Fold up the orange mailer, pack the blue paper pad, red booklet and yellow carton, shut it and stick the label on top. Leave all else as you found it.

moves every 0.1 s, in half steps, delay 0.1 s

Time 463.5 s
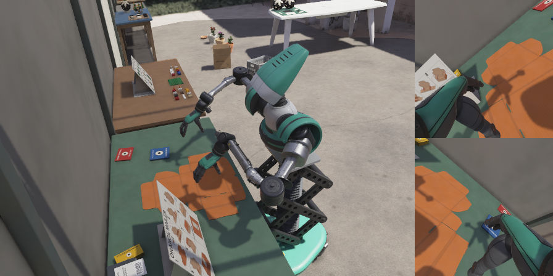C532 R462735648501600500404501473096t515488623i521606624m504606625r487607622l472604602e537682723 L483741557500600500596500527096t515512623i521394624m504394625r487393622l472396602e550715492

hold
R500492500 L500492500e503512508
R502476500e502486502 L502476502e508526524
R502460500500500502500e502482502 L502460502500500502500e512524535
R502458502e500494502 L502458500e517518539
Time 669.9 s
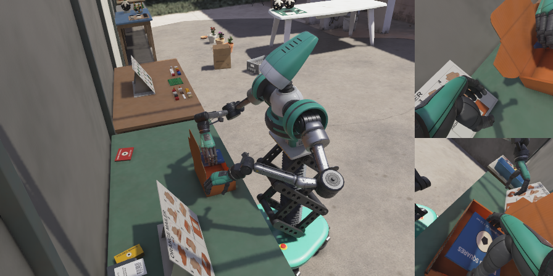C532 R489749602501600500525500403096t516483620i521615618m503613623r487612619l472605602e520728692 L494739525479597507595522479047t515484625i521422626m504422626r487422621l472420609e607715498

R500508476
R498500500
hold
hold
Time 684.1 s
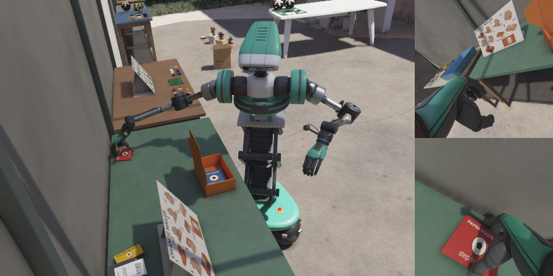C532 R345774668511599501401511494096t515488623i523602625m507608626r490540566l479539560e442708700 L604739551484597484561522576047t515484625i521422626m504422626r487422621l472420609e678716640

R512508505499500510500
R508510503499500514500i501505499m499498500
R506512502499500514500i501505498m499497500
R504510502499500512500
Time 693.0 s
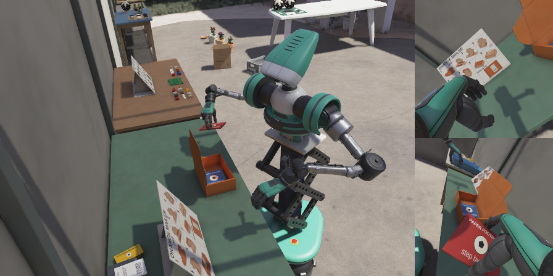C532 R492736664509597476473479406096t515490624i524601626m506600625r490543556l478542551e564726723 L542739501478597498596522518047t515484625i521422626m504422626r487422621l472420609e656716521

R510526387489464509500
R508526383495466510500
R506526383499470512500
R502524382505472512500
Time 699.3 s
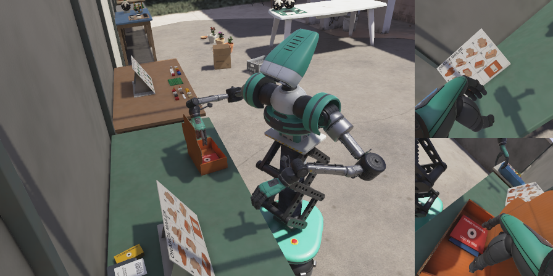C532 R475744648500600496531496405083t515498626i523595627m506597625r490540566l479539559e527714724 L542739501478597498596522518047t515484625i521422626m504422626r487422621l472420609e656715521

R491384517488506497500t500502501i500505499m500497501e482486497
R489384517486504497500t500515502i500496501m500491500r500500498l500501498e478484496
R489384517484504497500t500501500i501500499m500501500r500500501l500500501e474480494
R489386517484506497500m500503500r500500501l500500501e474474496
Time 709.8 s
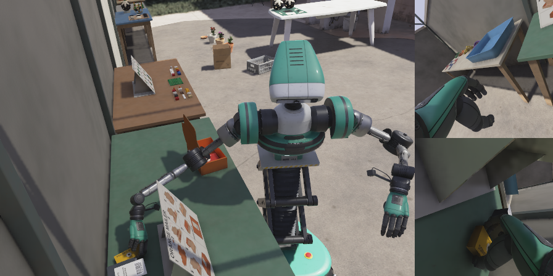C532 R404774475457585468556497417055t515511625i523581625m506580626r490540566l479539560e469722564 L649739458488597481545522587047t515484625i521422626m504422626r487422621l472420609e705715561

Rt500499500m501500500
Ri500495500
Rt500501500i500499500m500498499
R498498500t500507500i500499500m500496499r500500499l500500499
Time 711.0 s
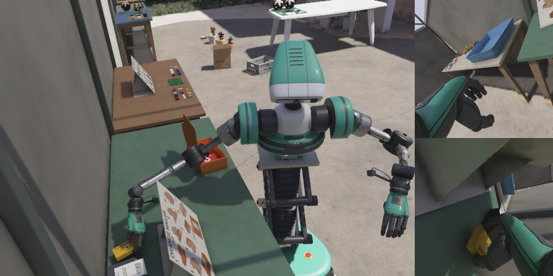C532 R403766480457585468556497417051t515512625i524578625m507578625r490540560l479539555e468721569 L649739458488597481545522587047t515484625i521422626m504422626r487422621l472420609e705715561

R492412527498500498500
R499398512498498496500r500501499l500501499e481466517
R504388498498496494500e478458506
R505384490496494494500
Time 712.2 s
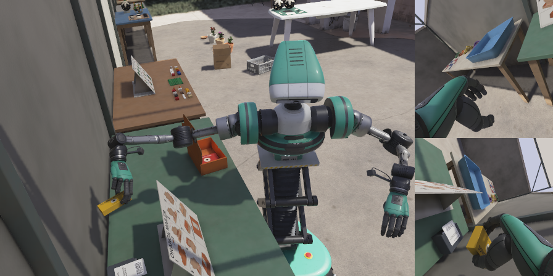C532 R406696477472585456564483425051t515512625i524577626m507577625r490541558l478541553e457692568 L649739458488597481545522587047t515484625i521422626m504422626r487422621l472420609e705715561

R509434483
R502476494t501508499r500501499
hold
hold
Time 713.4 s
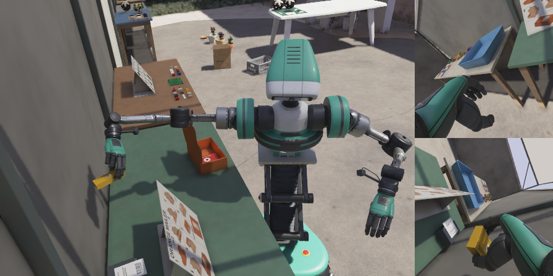C532 R396685504472585455557477421051t516512624i524578626m507577625r490542557l478541553e455675586 L633739461486598483555522581047t515484625i521422626m504422626r487422621l472420609e701716558

B464497441
B471498451
B480498466
B491499483
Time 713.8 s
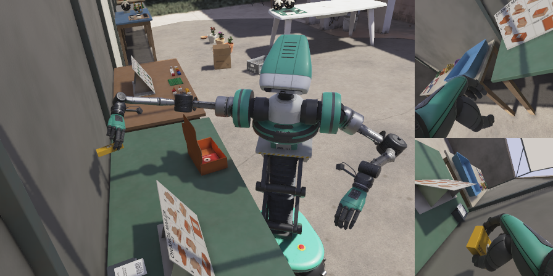C532 R385685553465584459543476413051t516512624i524578626m507577625r490542557l478541553e457675624 L612738471483597485567522570047t515484625i521422626m504422626r487422621l472420609e695715554

B494498488
B488494477
B477490459
B469487445
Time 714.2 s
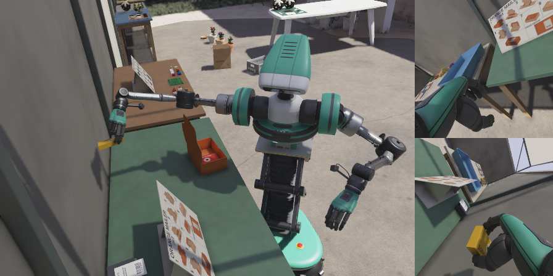C532 R382685567463585463538477410051t516512624i524578626m507577625r490542557l478541553e459675637 L604740472482598488571522567047t515484625i521422626m504422626r487422621l472420609e691716552

B464486438
B464486438
B469488445
B477491457
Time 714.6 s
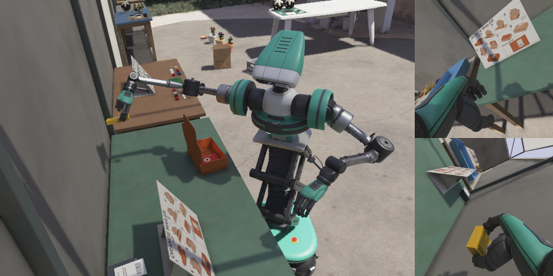C532 R377685624457585469521476405051t516512624i524578626m507577625r490542557l478541553e465675674 L578738490480597490582522552047t515484625i521422626m504422626r487422621l472420609e679715550

B486495474
B494497487
B494494485
B486487470
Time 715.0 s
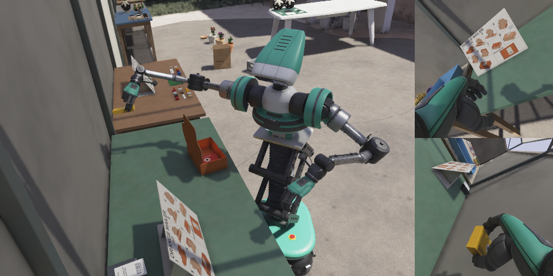C532 R379685644454584472514476404051t516512624i524578626m507577625r490542557l478541553e471675692 L569739496479597491586522546047t515484625i521422626m504422626r487422621l472420609e673715549

B478481453
B472477441
B470475437
B471476440
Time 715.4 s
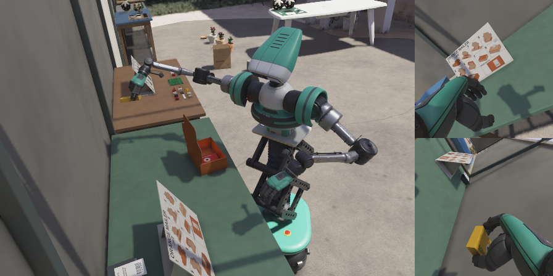C532 R381685687451585480500476403051t516512624i524578626m507577625r490542557l478541553e478675717 L548739512478597495592522533047t515484625i521422626m504422626r487422621l472420609e661715549

B476480449
B483486463
B492493481
B496495489
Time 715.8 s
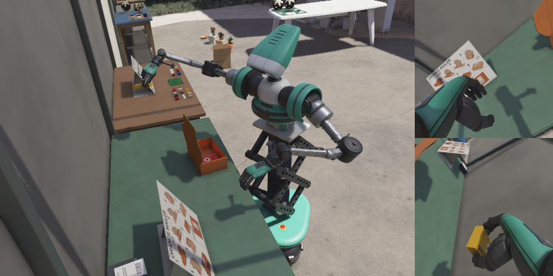C532 R390685728448584486487476404051t516512624i524578626m507577625r490542557l478541553e491675746 L531738531478597497595522520047t515484625i521422626m504422626r487422621l472420609e646715553

B494490480
B488481462
B482473448
B478468440
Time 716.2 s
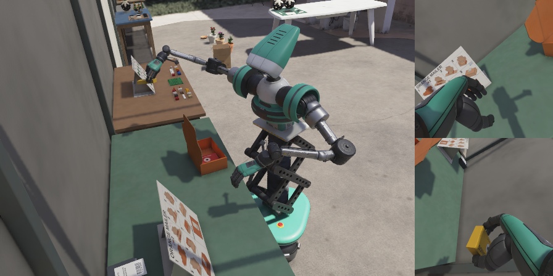C532 R395684747448585491479477405051t516512624i524578626m507577625r490542557l478541553e497675758 L520740540478597500597522513047t515484625i521422626m504422626r487422621l472420609e638716554

B478467438
B480471443
B485477454
B491486470
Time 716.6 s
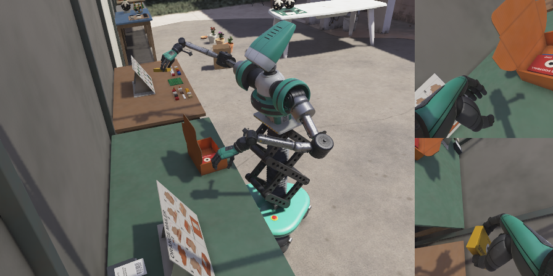C532 R413686798447585499463476410051t516512624i524578626m507577625r490542557l478541553e515675789 L500739573478598503597522495047t515484625i521422626m504422626r487422621l472420609e618715563

hold
hold
hold
hold
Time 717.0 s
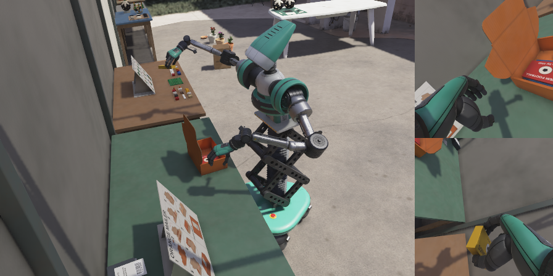C532 R418685805447585502460476412051t516512624i524578626m507577625r490542557l478541553e522675796 L496739577478597504597522492047t515484625i521422626m504422626r487422621l472420609e612715566

hold
hold
hold
hold
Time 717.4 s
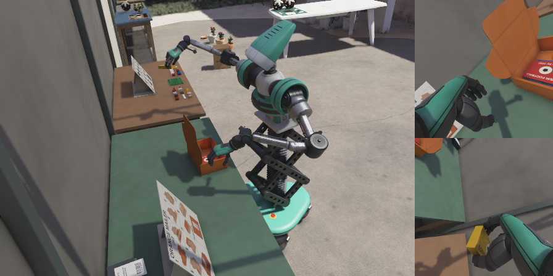C532 R418685806447585502459476412051t516512624i524578626m507577625r490542557l478541553e522675796 L497739578478597504597522492047t515484625i521422626m504422626r487422621l472420609e613715566

R503502490500498500500
R521520460496488500500
R539534427490478503500e504622498
R550542410488474505500e509630489
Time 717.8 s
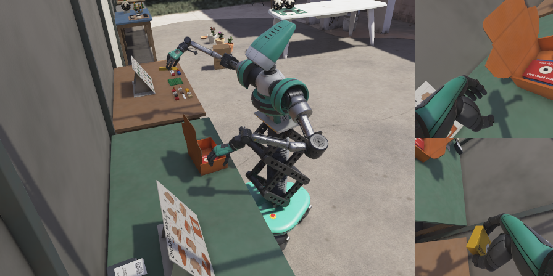C532 R420688800446584497465474410051t516512624i524578626m507577625r490542557l478541553e522682797 L497739577478597504597522492047t515484625i521422626m504422626r487422621l472420609e613715566

R556546406490474503500
R557546402490474503500
R555544398492474503500
R555546398492474503500
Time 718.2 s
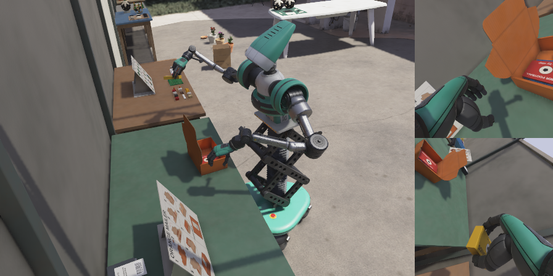C532 R432697779445582481483467407051t516512624i524578626m507577625r490542557l478541553e525707793 L496739577478597504597522492047t515484625i521422626m504422626r487422621l472420609e612716566

R553546396494474502500e528564476
R551546394496474502500e531556478
R551546394496476502500e530550476
R549546392498478500500
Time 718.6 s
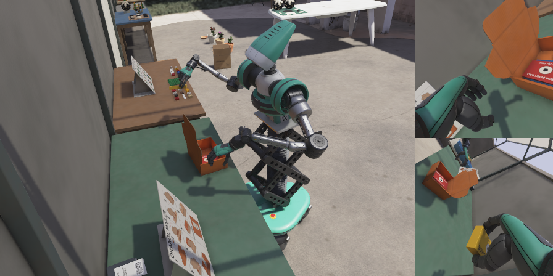C532 R443707756448580470501465406051t516512624i524578626m507577625r490542557l478541553e531722788 L496739577478597504597522492047t515484625i521422626m504422626r487422621l472420609e612716566

R549544392500480502500
R549546392500482502500
R546544390500482502500
R544542391504482502500
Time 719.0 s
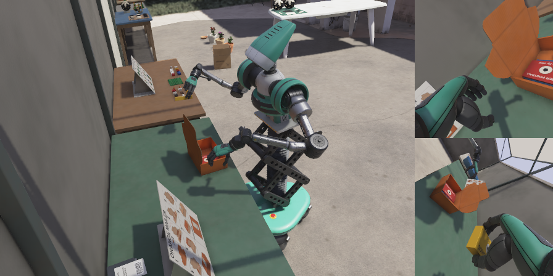C532 R453717733451579463514465407051t516512624i524578626m507577625r490542557l478541553e537731782 L497739577478597504597522492047t515484625i521422626m504422626r487422621l472420609e613715566

R544542391504484502500t499508500
R544542391506486502500
R544542389506486504500e506508494
R544542389508488503500
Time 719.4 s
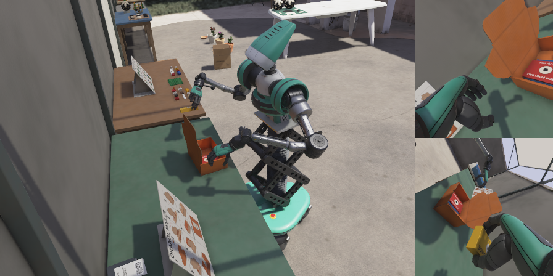C532 R462726709454580462524470408051t515512625i524577626m507577625r490542557l478541553e540736779 L497739577478597504597522492047t515484625i521422626m504422626r487422621l472420609e613715566

R542542387508490503500
R542540387510490503500
R542542387510490503500
R540542385512492503500e457516457
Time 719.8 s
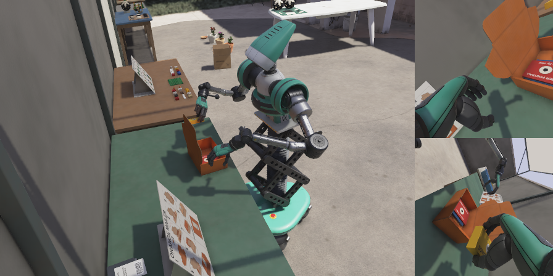C532 R471735685455582464532477408051t515512625i524577626m507577625r490542557l478541553e536736777 L497739577478597504597522492047t515484625i521422626m504422626r487422621l472420609e613715566

R540540385512492505500e455526437
R540540385512494505500e456528423
R540542383514494503500e462530412
R540540383516496505500e467526400
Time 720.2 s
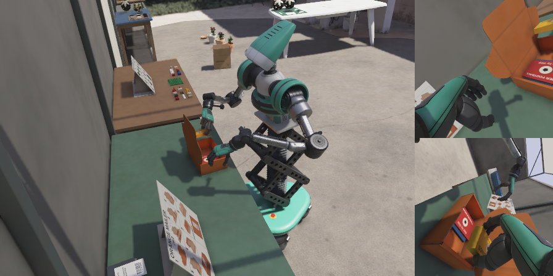C532 R479744661454584470537488408051t515512625i524577626m507577625r490542557l478541553e527741765 L496739577478597504597522492047t515484625i521422626m504422626r487422621l472420609e612716566

R540538387516496505500e475522398
R529526424510496503500
R512512469t501508499i499497499
hold
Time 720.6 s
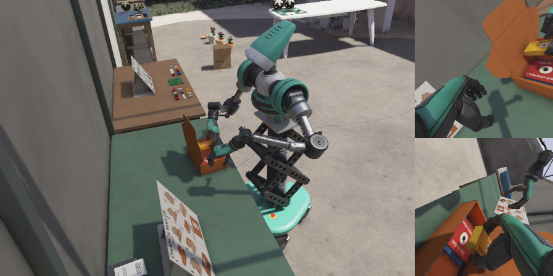C532 R485750642452585477539498408051t515512625i524577626m507577625r490542557l478541553e521745745 L497739577478597504597522492047t515484625i521422626m504422626r487422621l472420609e613716566

hold
hold
hold
hold
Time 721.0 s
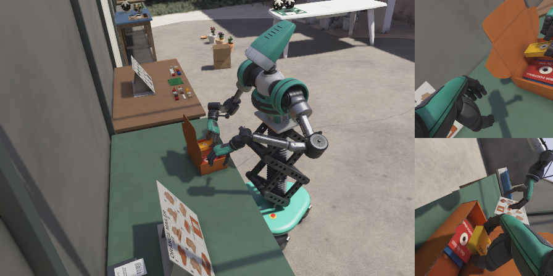C532 R485750642452585477539497408051t516512624i523578625m507577625r490542557l478541553e521745745 L496739577478597504597522492047t515484625i521422626m504422626r487422621l472420609e613716566

R500502502
hold
hold
hold
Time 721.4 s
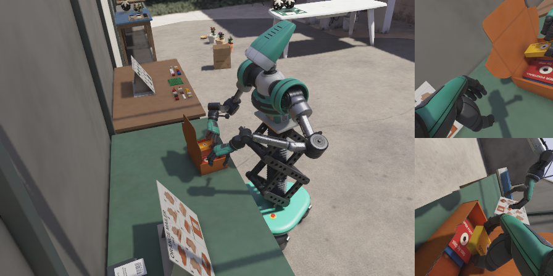C532 R485751642452585477539497408051t516512624i523578625m507577625r490542557l478541553e521745745 L496739577478597504597522492047t515484625i521422626m504422626r487422621l472420609e613716566

R500512496
R497528492
R498544494
R498554496
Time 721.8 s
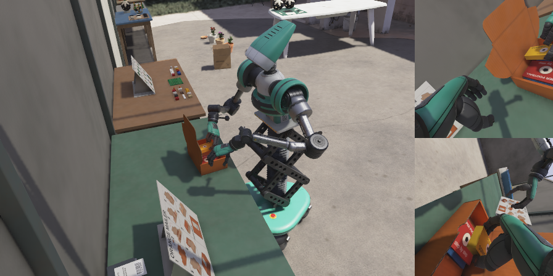C532 R485755641452585477539497408051t516512624i523578625m507577625r490542557l478541553e522746745 L497739577478597504597522492047t515484625i521422626m504422626r487422621l472420609e613716566

R500560498
R500556500
R500542502
R500528502
